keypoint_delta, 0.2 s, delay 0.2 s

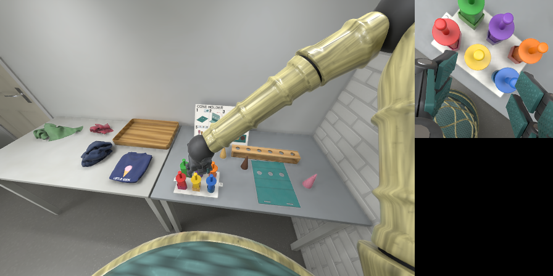R -40 527 378, -9 94 33, 96 0 27, 70. Base. Camera 1570, 0 66 75, 100 0 0

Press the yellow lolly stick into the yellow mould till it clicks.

done
